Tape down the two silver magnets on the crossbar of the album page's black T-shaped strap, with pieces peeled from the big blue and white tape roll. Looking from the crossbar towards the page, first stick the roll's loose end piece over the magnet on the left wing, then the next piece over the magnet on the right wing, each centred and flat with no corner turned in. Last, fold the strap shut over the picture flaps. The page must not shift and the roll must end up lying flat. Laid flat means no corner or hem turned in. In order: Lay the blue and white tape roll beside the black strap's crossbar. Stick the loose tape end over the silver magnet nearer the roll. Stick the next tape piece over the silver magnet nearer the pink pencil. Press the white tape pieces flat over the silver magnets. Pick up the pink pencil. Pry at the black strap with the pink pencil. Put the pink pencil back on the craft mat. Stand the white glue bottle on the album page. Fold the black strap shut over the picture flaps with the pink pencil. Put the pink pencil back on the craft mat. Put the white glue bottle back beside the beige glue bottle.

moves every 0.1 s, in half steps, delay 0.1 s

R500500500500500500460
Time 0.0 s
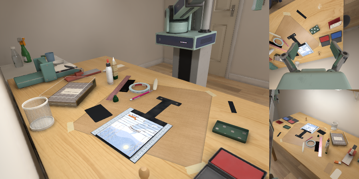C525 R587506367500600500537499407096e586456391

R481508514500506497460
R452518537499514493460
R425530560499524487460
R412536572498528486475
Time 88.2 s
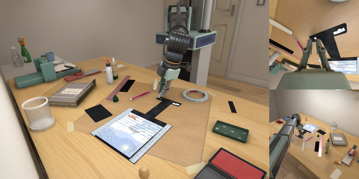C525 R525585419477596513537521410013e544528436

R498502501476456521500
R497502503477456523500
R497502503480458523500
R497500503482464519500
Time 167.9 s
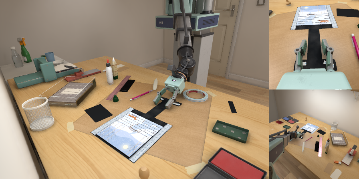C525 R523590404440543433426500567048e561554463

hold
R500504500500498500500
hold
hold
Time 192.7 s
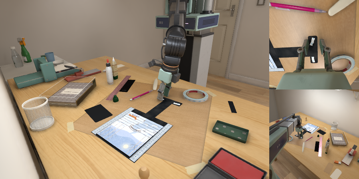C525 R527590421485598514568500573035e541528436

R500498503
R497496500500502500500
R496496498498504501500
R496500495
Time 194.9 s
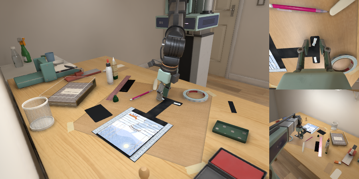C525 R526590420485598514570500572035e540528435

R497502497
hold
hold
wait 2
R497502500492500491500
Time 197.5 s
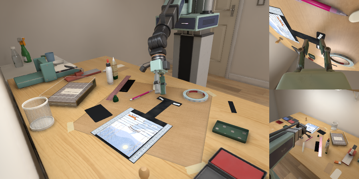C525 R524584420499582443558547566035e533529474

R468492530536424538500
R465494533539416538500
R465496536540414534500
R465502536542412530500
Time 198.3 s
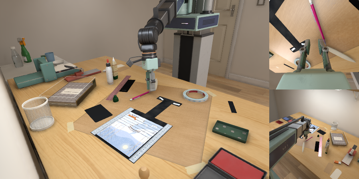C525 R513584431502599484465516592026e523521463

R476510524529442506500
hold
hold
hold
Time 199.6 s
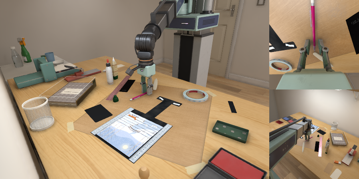C525 R509590435501600500437500578026e519526456

R500500500501500502474
hold
hold
hold
hold
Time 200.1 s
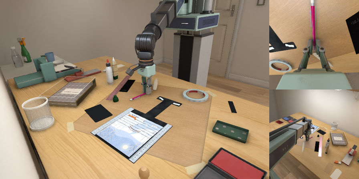C525 R509590435500600500437500578007e519526456

hold
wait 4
R499488498
R500478497500506500500
R513472494505542496500
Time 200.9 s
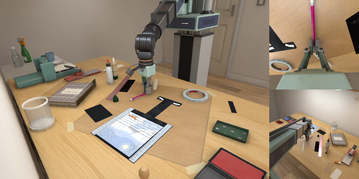C525 R509590434500600501437500578007e519526456

R530476489509582492500
R542478484515612492500
R546480483517624493500
R549482483520628496500
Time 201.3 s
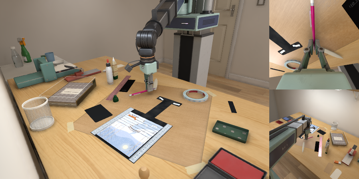C525 R513586433504600504469498595007e520523453

R549486483523630499500
R549488483527630500500
R549490483528628502500
R551492485531628505500
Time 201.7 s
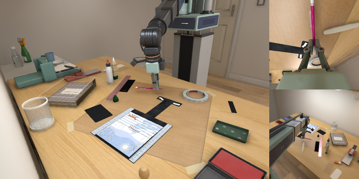C525 R521583430511599510540486590007e524521447

R548494485533628508500
R548496485536626511500
R549498483537624512500
R549500483540624515500
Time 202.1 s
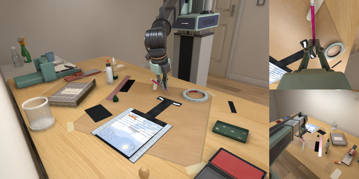C525 R529582428518597518590477537007e527521440

R549502483543622518500
R549506483545622521500
R546508486545614521500
R532514491533582516500
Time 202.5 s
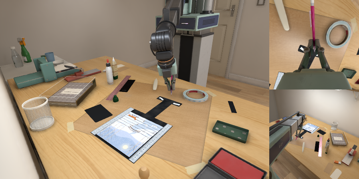C525 R537582425524594526593486465007e531523433

R517518495
R506520498
R502516499
hold
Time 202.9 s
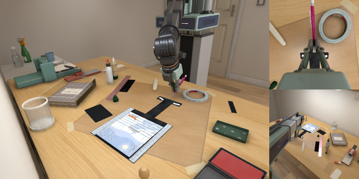C525 R542585424527591530575499434007e533527430

R500504500
hold
hold
R500504500
R499506498
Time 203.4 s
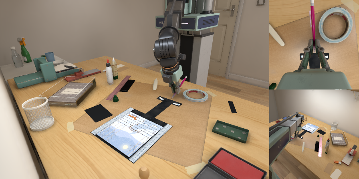C525 R542586424527591530575499434007e533528430

R499506498
R499504498
hold
R500502500
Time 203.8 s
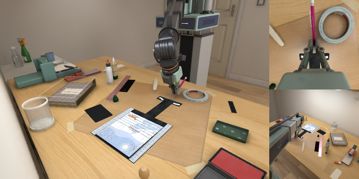C525 R541587424527591530575499434007e533528430

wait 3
R500504500
R499506498
hold
R497506497
R496506495
R495506494
hold
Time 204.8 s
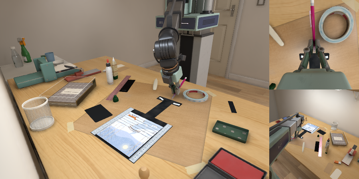C525 R541587423527592530575499434007e533528429

hold
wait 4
R497504497
R496504495
hold
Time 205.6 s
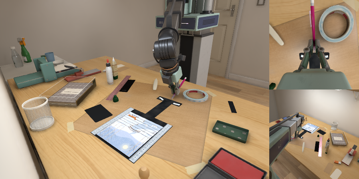C525 R541587423527592530575499434007e532528429

hold
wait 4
R497502497
R497500497
R497498497
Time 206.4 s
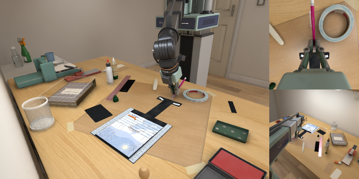C525 R541587423527591530575499434007e532528429

R497494497
R497492497
R497490497
hold
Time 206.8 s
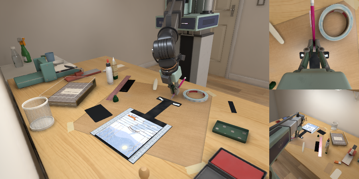C525 R540586422527591530575499434007e531528428

hold
hold
hold
R498488489497522484500
R497476476492544470500
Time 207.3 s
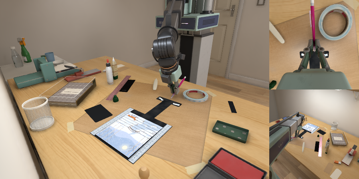C525 R540585422527591530575499434007e531527428

R492468467490562458500
R491466463490568453500
R490468461493570450500
R486472459495570449500
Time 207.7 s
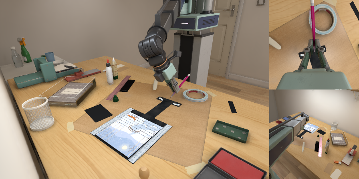C525 R539581417551585515551484416007e519527432

R484476461498570446500
R481480460501572446500
R479486460504572444500
R476492463504570441500
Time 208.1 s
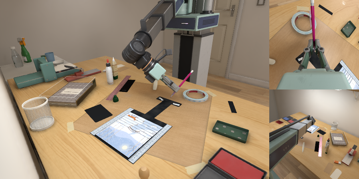C525 R537577411574566487507473404007e505533439

R473498463503570439500
R470504465504568438500
R468508467507568435500
R469512471507564438500
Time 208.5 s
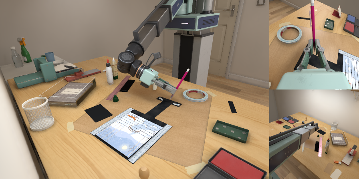C525 R533576405581539457461481410007e498545449

R477518480507546457500
R488522489506524479500
R496522495506510498500
R500522497508502506500
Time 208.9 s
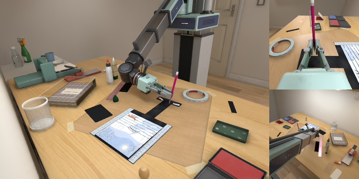C525 R529579401574520435434499425007e499557457

R502514499507500508500
hold
hold
hold
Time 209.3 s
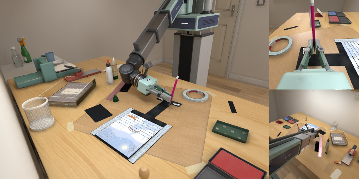C525 R529582400572524435433500425007e499557456

R500504500501500502500
R498506501
R498506501501500502500
R498506501501500502500
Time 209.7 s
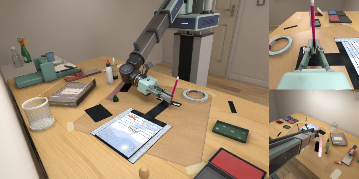C525 R529582401572525436433500425007e499557456

hold
hold
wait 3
R500502500501500502500
hold
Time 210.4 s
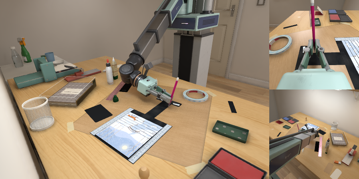C525 R529583401572526436433500425007e499557456

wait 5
R498502501501500502500
R497502503503500503500
R498502501507500508500
R500502500512500514500
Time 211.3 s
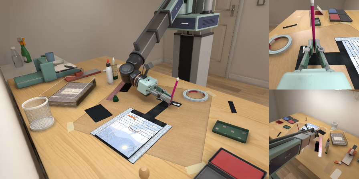C525 R529583401572527436433500425007e499557456

R505504496518500521500
R508504493524500527500
R511506491529500533500
R511506491532500536500
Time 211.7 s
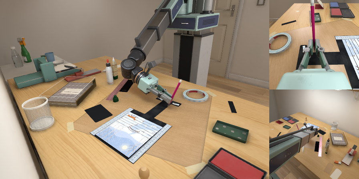C525 R529583400569539439434500425007e502551455

R511508491533500538500
R511508491533500538500
R511510491533500538500
R511512491533500538500
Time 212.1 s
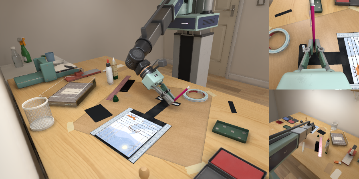C525 R531584399558563449434500425007e509539449

R511512491533500538500
R509512492533502538500
R509514492533502538500
R509514492532500536500
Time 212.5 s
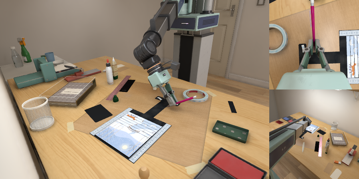C525 R533586397541583463434500425007e518531440

R508512493533500538500
R506512492533500538500
R505508493533500538500
R505506496533500538500
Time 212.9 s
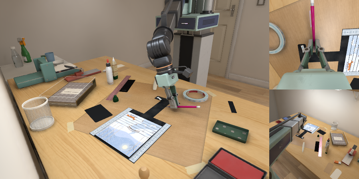C525 R534588396522595479434499425007e529527431

R502504499530500535500
R499500498526500530500
R496496501520500523500
R494492502513500515500
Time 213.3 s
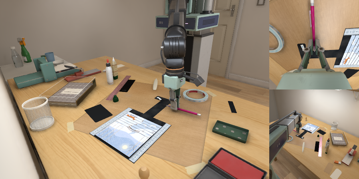C525 R535589395503600497434499425007e539526421

R497494503508500509500
R498496501
hold
hold
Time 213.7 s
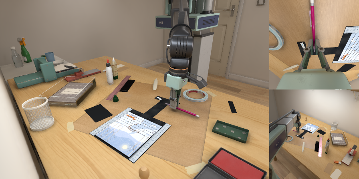C525 R534588396495600503434499425007e542525418

hold
R503490516491466484500
R508478533484430469500
R507470547480400456500
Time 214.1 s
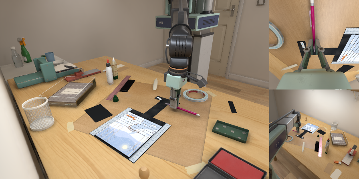C525 R534587397499600501441500419007e541525418

R502468554482386452500
R496472554490380453500
R488476553497376457500
R483478550505374463500
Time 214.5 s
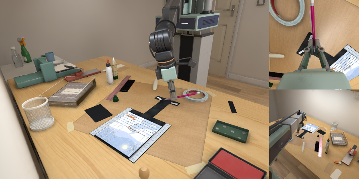C525 R534582406525597501501501400007e529521428

R477482547509372471500
R472486541513372478500
R466488537515370484500
R464490532516370488500
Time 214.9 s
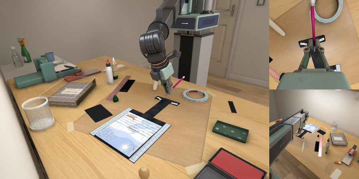C525 R531579413531591527567499426007e521522422

R463492524519372491500
R463494519522374494500
R465496509528376499500
R469496501538380504500
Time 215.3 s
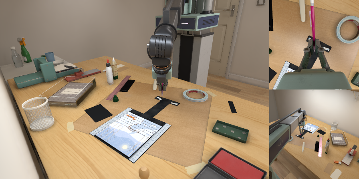C525 R524578418506586551599499489007e526523413

R473494494546386513500
R482494489552394523500
R491496487555402532500
R501498486553412542500
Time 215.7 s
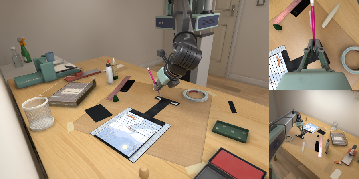C525 R520577417463570562586500551007e543530406

R506502489549420547500
R512504492543428552500
R514508495537436555500
R516514497525450544500
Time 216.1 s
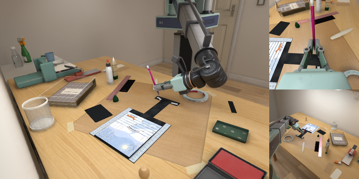C525 R521578415423538551555500584007e564545409

R513520497514466528500
R507522499505482509500
R503522500499492498500
R498516501498498494500
